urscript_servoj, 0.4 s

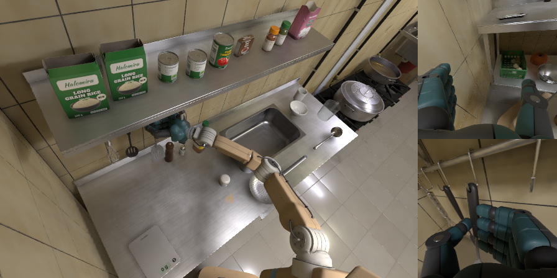R joints 22 68 79 -132 32 -60, 707 -676 1236, 94 -23 -25, -28 -94 -21, 11, tips 0 -48 181, 43 -11 166, 14 -11 166, -14 -11 166, -43 -11 165. L joints -53 11 116 96 -36 -16, 229 223 828, 79 -43 -44, -52 -84 -12, 156, tips 0 97 180, 43 -93 183, 14 -93 183, -14 -93 183, -43 -93 183. Torso joints 592. Camera 515 -16 2130, -7 -58 -81, -97 -15 18
servoj([0.3804, 1.1843, 1.3774, -2.3030, 0.5622, -1.0503]) # right
rq_move(237) # right
set_thumb([0.000, -0.048, 0.181]) # right
set_index([0.043, -0.011, 0.166]) # right
set_middle([0.014, -0.011, 0.166]) # right
set_ring([-0.014, -0.011, 0.166]) # right
set_little([-0.043, -0.011, 0.165]) # right
servoj([-0.9277, 0.1986, 2.0301, 1.6690, -0.6217, -0.2755]) # left
rq_move(0) # left
set_thumb([0.000, 0.097, 0.180]) # left
set_index([0.043, -0.093, 0.183]) # left
set_middle([0.014, -0.093, 0.183]) # left
set_ring([-0.014, -0.093, 0.183]) # left
set_little([-0.043, -0.093, 0.183]) # left
set_torso([0.592])

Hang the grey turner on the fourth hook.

servoj([0.3696, 1.0990, 1.2974, -2.4958, 0.3137, -1.0679]) # right
rq_move(255) # right
set_thumb([0.000, -0.027, 0.177]) # right
set_index([0.043, -0.016, 0.162]) # right
set_middle([0.014, -0.016, 0.162]) # right
set_ring([-0.014, -0.016, 0.162]) # right
set_little([-0.043, -0.016, 0.162]) # right
servoj([-0.9283, 0.1981, 2.0296, 1.6709, -0.6218, -0.2781]) # left
